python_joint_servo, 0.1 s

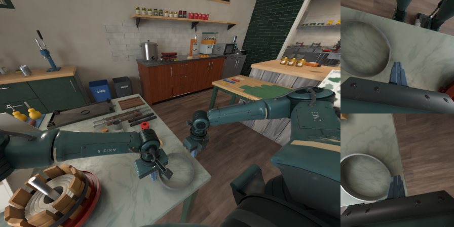R joints 101 75 -123 124 80 -70 49, 343 -320 52, -1 1 -100, 2 -100 -1, 0. L joints 93 -7 -111 91 -86 69 97, 344 -108 54, 0 0 -100, -1 100 0, 0. Torso joints 403. Base. Camera 105 -45 529, 71 -42 -57, -51 -86 0
right.servo_j([1.768, 1.301, -2.148, 2.157, 1.403, -1.220, 0.853])
right.gripper.move(0.000)
left.servo_j([1.630, -0.120, -1.929, 1.582, -1.508, 1.206, 1.684])
left.gripper.move(0.000)
torso.move(0.403)
base.move(0.000, 0.000, 0.000)

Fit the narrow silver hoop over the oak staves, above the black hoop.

right.servo_j([1.755, 1.292, -2.151, 2.150, 1.394, -1.206, 0.859])
left.servo_j([1.621, -0.123, -1.938, 1.576, -1.515, 1.199, 1.684])
